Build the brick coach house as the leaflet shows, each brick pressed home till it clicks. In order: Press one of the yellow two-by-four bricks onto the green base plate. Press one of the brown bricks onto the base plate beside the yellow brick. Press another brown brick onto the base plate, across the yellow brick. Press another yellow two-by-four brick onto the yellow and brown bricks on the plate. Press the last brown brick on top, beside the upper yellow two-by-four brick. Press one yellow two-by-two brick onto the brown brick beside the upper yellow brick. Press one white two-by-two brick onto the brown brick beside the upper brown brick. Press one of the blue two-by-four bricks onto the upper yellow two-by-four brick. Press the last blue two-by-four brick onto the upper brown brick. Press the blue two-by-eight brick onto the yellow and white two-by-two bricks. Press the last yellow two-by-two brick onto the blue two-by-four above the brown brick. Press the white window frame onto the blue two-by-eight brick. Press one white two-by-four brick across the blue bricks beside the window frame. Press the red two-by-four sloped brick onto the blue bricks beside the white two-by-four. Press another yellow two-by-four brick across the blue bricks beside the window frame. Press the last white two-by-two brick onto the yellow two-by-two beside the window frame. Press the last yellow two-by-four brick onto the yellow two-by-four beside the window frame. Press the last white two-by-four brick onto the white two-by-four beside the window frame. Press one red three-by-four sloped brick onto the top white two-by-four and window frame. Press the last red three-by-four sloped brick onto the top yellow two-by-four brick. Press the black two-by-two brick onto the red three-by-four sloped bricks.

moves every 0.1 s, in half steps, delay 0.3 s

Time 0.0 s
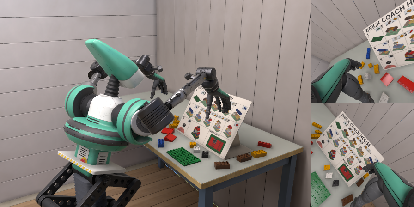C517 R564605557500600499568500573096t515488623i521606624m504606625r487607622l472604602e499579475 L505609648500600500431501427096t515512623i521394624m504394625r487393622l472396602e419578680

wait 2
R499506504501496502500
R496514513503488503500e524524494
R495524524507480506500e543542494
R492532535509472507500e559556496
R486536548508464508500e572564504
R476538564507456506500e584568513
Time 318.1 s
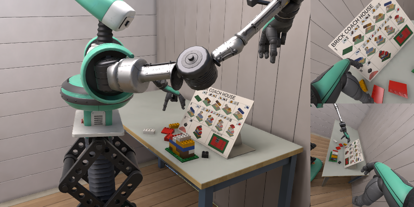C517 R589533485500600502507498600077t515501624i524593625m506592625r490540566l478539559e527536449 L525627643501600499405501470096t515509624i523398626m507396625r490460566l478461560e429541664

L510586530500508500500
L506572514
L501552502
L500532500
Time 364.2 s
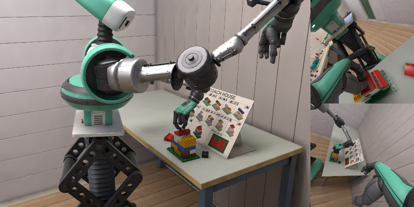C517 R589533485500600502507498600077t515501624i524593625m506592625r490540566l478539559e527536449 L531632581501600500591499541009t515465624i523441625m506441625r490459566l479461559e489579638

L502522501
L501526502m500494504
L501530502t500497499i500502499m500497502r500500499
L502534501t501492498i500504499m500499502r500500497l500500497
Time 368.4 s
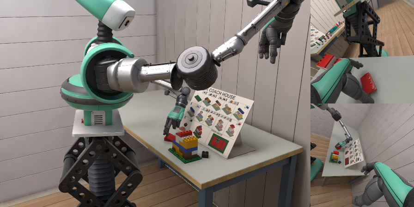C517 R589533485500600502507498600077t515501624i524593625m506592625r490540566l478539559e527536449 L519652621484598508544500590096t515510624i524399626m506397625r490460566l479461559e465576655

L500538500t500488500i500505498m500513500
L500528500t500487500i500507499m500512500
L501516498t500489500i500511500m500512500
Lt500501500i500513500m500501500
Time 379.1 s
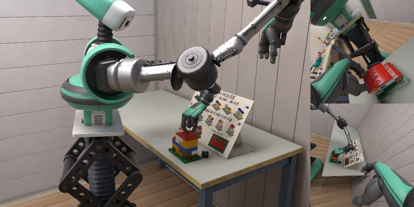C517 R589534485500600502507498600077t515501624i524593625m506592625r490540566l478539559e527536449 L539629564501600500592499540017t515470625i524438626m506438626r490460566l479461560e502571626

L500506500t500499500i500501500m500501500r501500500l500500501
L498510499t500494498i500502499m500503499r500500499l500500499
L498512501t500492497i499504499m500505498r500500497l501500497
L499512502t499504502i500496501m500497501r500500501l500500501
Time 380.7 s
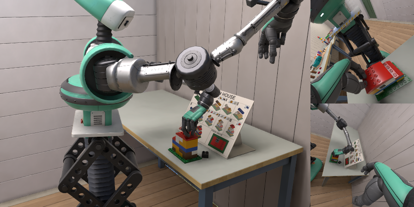C517 R588533485500600502507498600077t515501624i524593625m506592625r490540566l478539559e527536449 L539633564500600500591500541007t515465625i522447623m506441625r490460566l479461559e502573625

L499550512i504480506
L503502503i504478506
L505502504t501502501i505475507
Li504476505
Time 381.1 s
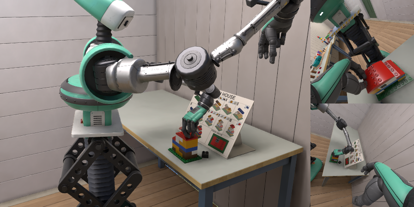C517 R588533485500600502507498600077t515501624i524593625m506592625r490540566l478539559e527536449 L539634563501600500591499541006t515465624i522448622m506441625r490460566l479461559e502573624

L499508502498500499500t499500500i500499500
Li499504499
Lt500499500i499508499
L499506502i499509498
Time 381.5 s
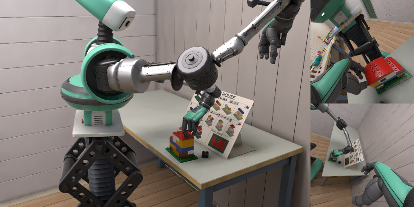C517 R589534486499600502507498600077t515501624i524593625m506592625r490540566l478539559e527536449 L540633563500600500591500541018t515467625i526428628m506441625r490460566l479461559e503573624

L501504502i499509498
L501502502i498508498
Li499506499
R498500499 L500498500t500502499i499502499m500497500
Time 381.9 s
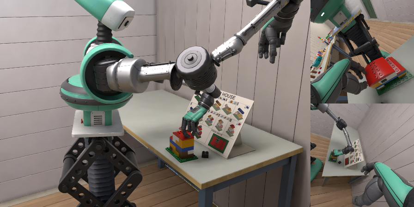C517 R589533485500600502507498600077t515501624i524593625m506592625r490540566l478539559e527536449 L539633563500600500591500541015t515466625i525433627m506441625r490460566l479461559e502574624

L500490500t500508500i500493500m500492500
L500478500t500513500i500486500m500487500
L501462498500498500500t500517500i500482500m500484500
L505452497500494500500t500518500i500481500m500482500
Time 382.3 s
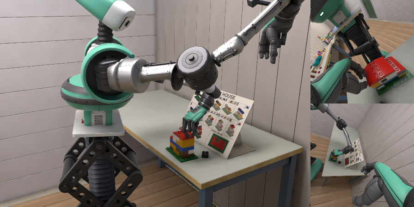C517 R589534485500600502507498600077t515501624i524593625m506592625r490540566l478539559e527536449 L539634563500600500591500541011t515466625i524442625m506440625r490460566l479461559e502574624

L524462490500478500500t500516500i500484500m500485500
L546484486500458500500e508490492
L557518489500444500500
L557544497500440500500
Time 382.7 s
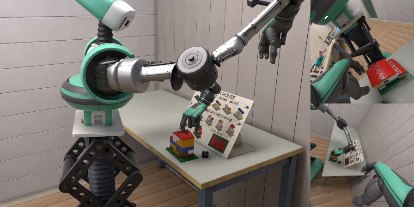C517 R589534485500600502507498600077t515501624i524593625m506592625r490540566l478539559e527536449 L540627563501600500591499542046t515484625i523423625m506422625r490460566l479461559e502571625

L549568510500440500500
L543578518499442498500
L534580526499444498500
L527572529501448498500
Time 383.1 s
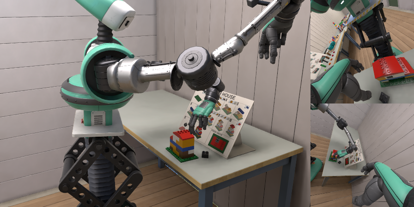C517 R589534485500600502507498600077t515501624i524593625m506592625r490540566l478539559e527536449 L550629561500600501572500570066t515494625i524413625m506413625r490460566l479461559e503572623

L519558528501454498500
L511546526501464498500e477514523
L505532518499476498500e485506517
L503524511501488498500e492504508
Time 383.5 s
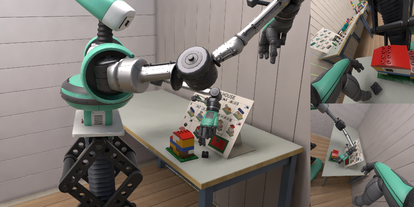C517 R589534485500600502507498600077t515501624i524593625m506592625r490540566l478539559e527536449 L557643565500600500540500591066t515494625i524413625m506413625r490460566l479461559e499578625

hold
L499506502500498500500
hold
hold
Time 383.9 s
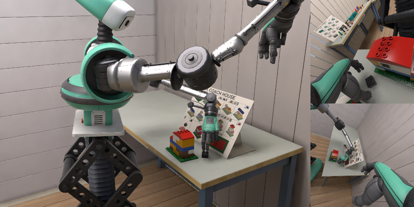C517 R589533485500600502507498600077t515501624i524593625m506592625r490540566l478539559e527536449 L559651569501600500523500597066t515494625i524413625m506413625r490460566l479461559e496580628

hold
L497516497t500496500i500506500m500505500
L495534496t500490500i500511500m500511500
L495544496t500489500i500512500m500512500
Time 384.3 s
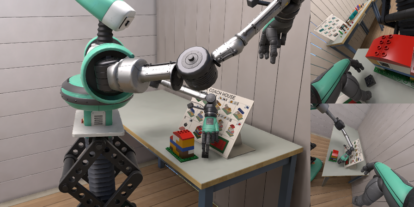C517 R589534485500600502507498600077t515501624i524593625m506592625r490540566l478539559e527536449 L559652569501600500522500598066t515494625i524413625m506413625r490460566l479461559e496581628

L498538499t500490500i500512500m500512500
L500526500t500490500i500512500m500512500
L500516500t500490500i500512500m500512500
Lt500489500i500505500m500505500
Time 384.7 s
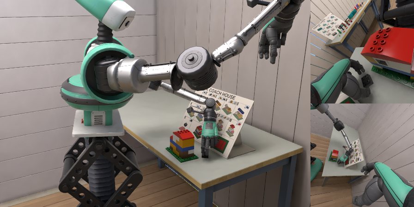C517 R589534485500600502507498600077t515501624i524593625m506592625r490540566l478539559e527536449 L558658569501600500522500598046t515485625i524424625m506424625r490460566l479461559e495583626

Lt500496500i500501500
Lt501485496i499507498m500507497r500500499l500500499
Lt503471489i498515495m499515493r500500497l501500498
Lt504462483i497520492m499520491l501500497
Li497520492r500500497
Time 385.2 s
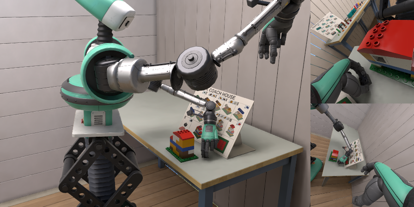C517 R589534485500600502507498600077t515501624i524593625m506592625r490540566l478539559e527536449 L558661569501600500522500598029t515477625i524433626m506433626r490460566l479461559e496585624

Lt504460483i497522492m499521491r500500497l501500497
L500494500r500500497
L500484500t504461483r500500497l500500498
L502464501500498500500t504463485i498520493m499519492r500500497l500500498
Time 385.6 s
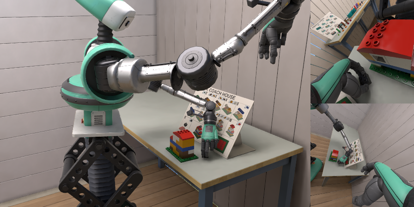C517 R589534485500600502507498600077t515501624i524593625m506592625r490540566l478539559e527536449 L558661569501600500522500598025t515475624i523435625m506435625r490460563l479461557e496585624

L502446501500492500500t504465487i498518494m499517493l500499498
L502424501500482500500t503468488i498517494m499516493r500499498l500499498
L503408503500468500500t503470489i498516495m499515493e482462555
L495394503500458500500t503471490i498515495m499515494r499499499l500499499e475454566
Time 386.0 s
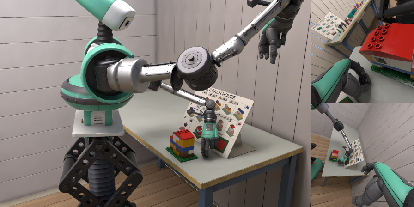C517 R589534485500600502507498600077t515501624i524593625m506592625r490540566l478539559e527536449 L559658569501600500521500598025t515475624i523435625m507435625r491460559l479461554e495584626

L479388500499456502500t503472491m499514494r499499499e464452569
L453394497499458502500t502473491i498514495l500499499e453456570
L428404496498464501500i498514496r500499499l500499499
L407434499498468501500r500499499
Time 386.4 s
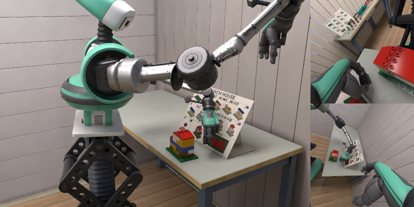C517 R589534485500600502507498600077t515501624i524593625m506592625r490540566l478539559e527536449 L559640569502600501502499600026t515476624i524435625m507435625r490459558l479460552e492577636

L399466505499470502500t503472491
L404498510499474502500t503471491i498515495r500498499
L418516510499480504500
L442522506499486502500
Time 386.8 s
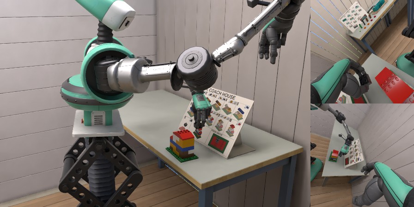C517 R589534485499600502507498600077t515501624i524593625m506592625r490540566l478539559e527536449 L547622569502600500476501597026t515476624i524435626m507435625r490458556l478458551e481569650

L468520503499492502500
L487514503
L498508501t503472490
hold
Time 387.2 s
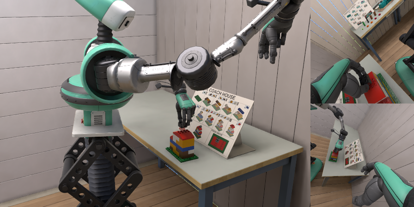C517 R589534485500600502507498600077t515501624i524593625m506592625r490540566l478539559e527536449 L530623571501600499462501592026t515476624i524435625m507435625r490457556l478458551e468567658

hold
Lt503471490i498515495m499515494
Lt503468489i498517494m499516493
Lt503467488
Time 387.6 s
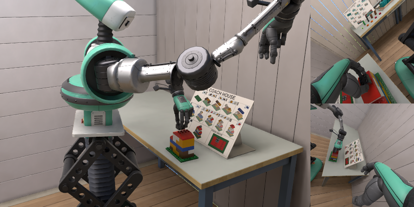C517 R589534485500600502507498600077t515501624i524593625m506592625r490540566l478539559e527536449 L529625571500600499461501592026t515476624i524435625m507435625r490457556l478458551e466567658

hold
Lt503468489
Lt503469489i497516494
L500506500500498500500
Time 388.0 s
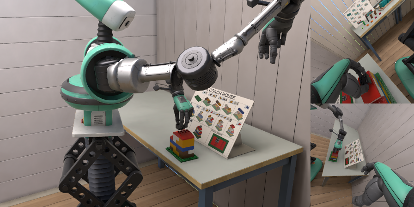C517 R589534485500600502507498600077t515501624i524593625m506592625r490540566l478539559e527536449 L528625571500600499461501592026t515476624i524435625m507435625r490457556l478458551e466567658

L501514502500496500500t503470490i497515495m499515494
L501520502
L502518501
L502512501
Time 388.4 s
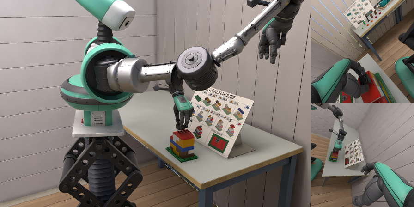C517 R589534485500600502507498600077t515501624i524593625m506592625r490540566l478539559e527536449 L529626571500600499460501592026t515476624i524436625m507435625r490457556l478458551e466567658

L500508500t503471490m499514494
L500504500
hold
hold
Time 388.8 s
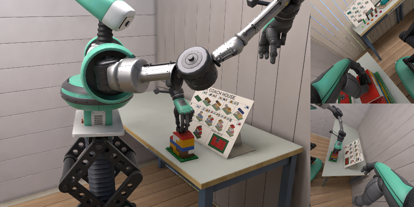C517 R589534485500600502507498600077t515501624i524593625m506592625r490540566l478539559e527536449 L529629572500600499459501591026t515476624i523435625m506435625r490457556l478458551e466568658

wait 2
L500504500
L500508500
L500512500
L499516502
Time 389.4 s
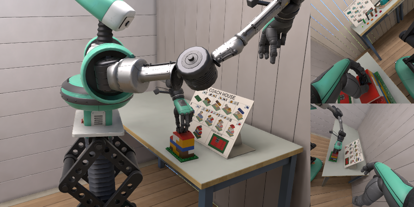C517 R589534485500600502507498600077t515501624i524593625m506592625r490540566l478539559e527536449 L529629572500600499459501591026t515476624i523435625m506435625r490457556l478458551e466569657

L499518502t503470490m499515494
L500518500
L499520502t504467489i498516495m499515494
Lt504466487m500515493
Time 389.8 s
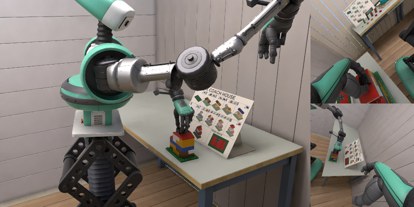C517 R589534485500600502507498600077t515501624i524593625m506592625r490540566l478539559e527536449 L529631571500600499459501591026t515476624i523436625m506436625r490457556l478458551e466569657

Li498516494
Lt503466488
hold
Lt502472492i498513496m499512496
L499508502t501490498i500504499m500504499
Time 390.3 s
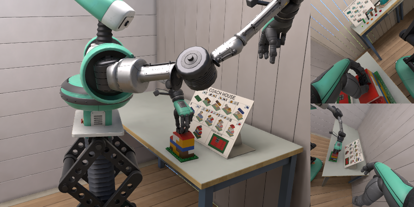C517 R589534485500600502507498600077t515501624i524593625m506592625r490540566l478539559e527536449 L529631571501600499459501591026t515476624i523436625m507436624r490457556l478458551e466569657

L499502502t500501500i500499500m500499500
L499500502i500499500m500499500
L499498502t500502500i500498500m500499500
L498494499t500502500i500498500m500498500
L498488499t500505500i500493500m500494500r500501501l500501501
L498466499t500508500i500488500m500487500r500501502
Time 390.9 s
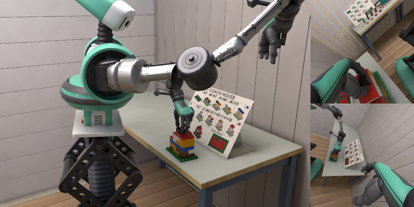C517 R589534485500600502507498600077t515501624i524593625m506592625r490540566l478539559e527536449 L529631572500600499459501591030t515479624i524434625m507434625r490457556l478458551e466569657

L498444506t500512500i500484500m500484500r500502506l500501504e498474508
L495432532500502500500t500515500i500483500m500482500r500501504l500501504e481460517
L488436563500504500500t500515500i500484500m500484500r500502507l501501506
L481454588t500509500
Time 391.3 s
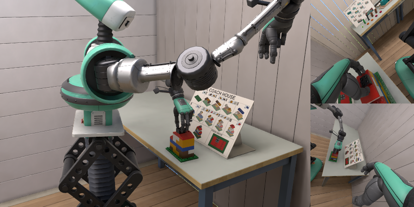C517 R589534485500600502507498600077t515501624i524593625m506592625r490540566l478539559e527536449 L529627572500600499459501591045t515485624i524425625m507425625r490458557l478459552e466568658

L477470597r500501504l501501504
L479486590l500500502
R500500500 L485494575501498502500r500500501l500500501
L493502548501496502500
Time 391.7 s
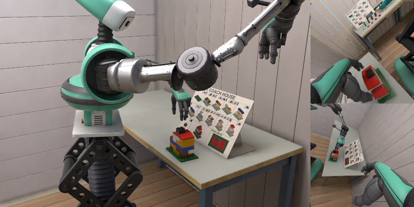C517 R589534485500600502507498600077t515501624i524593625m506592625r490540566l478539559e527536449 L526616585501600499461501592079t515500625i524407625m507407625r490460565l479461558e458560662

L496508528
hold
hold
L500500500
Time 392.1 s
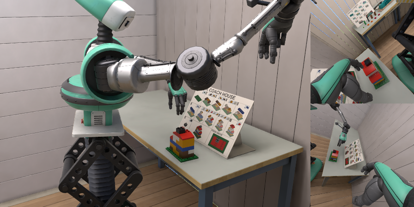C517 R589534485500600502507498600077t515501624i524593625m506592625r490540566l478539559e527536449 L524615598500600500459500591080t515501625i524406625m507406625r490460566l479461559e446555665

hold
hold
hold
hold
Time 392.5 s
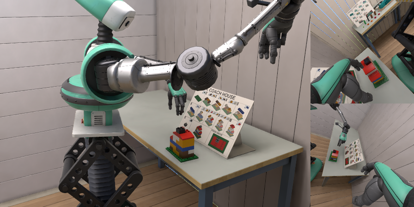C517 R589534485500600502507498600077t515501624i524593625m506592625r490540566l478539559e527536449 L524616599500600500459500591080t515500625i524406625m507406625r490460566l479461559e445554665

hold
hold
hold
hold
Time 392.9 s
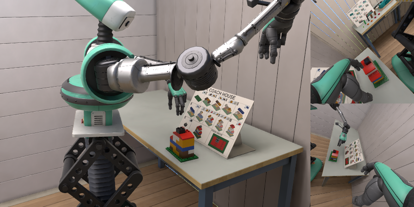C517 R589534485500600502507498600077t515501624i524593625m506592625r490540566l478539559e527536449 L524616599500600500459500591080t515500625i524406625m507406625r490460566l479461559e446554665

done
